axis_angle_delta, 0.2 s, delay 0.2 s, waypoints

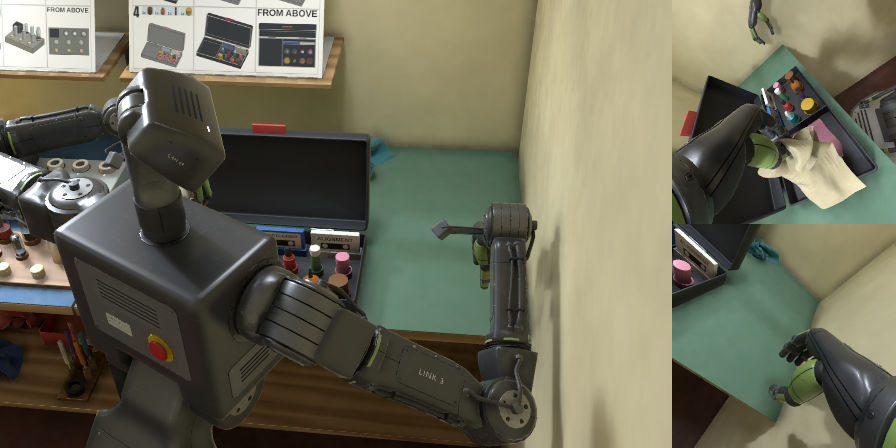R 487 -277 939, 1 0 -100, 84 54 0, 47, tips 14 16 125, 21 78 126, 4 78 126, -13 79 122, -28 81 110. L 298 265 980, -1 0 -100, -45 89 0, 0, tips 15 -44 123, 21 -57 126, 3 -55 124, -13 -51 122, -28 -53 110. Base. Camera -544 -718 1953, 62 46 -63, 57 -82 -4

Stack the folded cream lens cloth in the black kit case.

right position: 0.0 0.0 0.0; rotation: 0.99 0.12 0.02 0.1; thumb: 0.0 0.0 0.0; index: 0.0 0.0 0.0; middle: 0.0 0.0 0.0; ring: 0.0 -0.1 0.0; little: 0.0 0.0 0.0
left position: 0.9 -1.9 -1.4; rotation: 0.32 -0.91 0.27 0.1; gripper: 0.0; thumb: 0.2 -1.5 -0.6; index: -0.1 1.1 -0.4; middle: 0.0 0.4 -0.2; ring: 0.0 0.0 0.0; little: 0.0 0.0 0.0
base: 0.0 -0.1 0.0
